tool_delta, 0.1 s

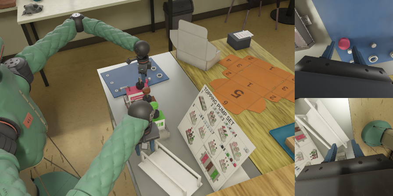R -62 881 658, 0 100 0, -95 0 -32, 46. L -80 1039 1310, 0 100 0, 11 0 99, 54. Camera 1082, -4 68 74, 100 6 0

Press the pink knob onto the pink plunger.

R500500500 L501501518
